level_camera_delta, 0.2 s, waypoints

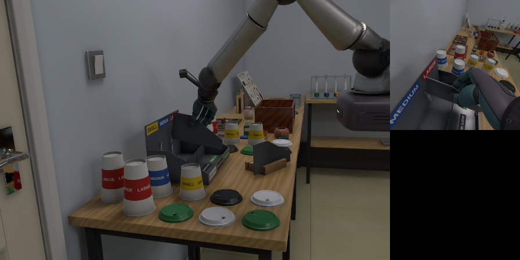R -19 268 1286, -45 87 19, 37 -1 93, 0, tips 14 40 124, 21 53 124, 5 54 124, -12 66 122, -28 68 109. Base. Camera 427, -1 22 97, 100 5 0

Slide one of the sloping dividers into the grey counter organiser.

R500508500500500500501t500512496i499493497m500494497r500500500l500500500 B500500500
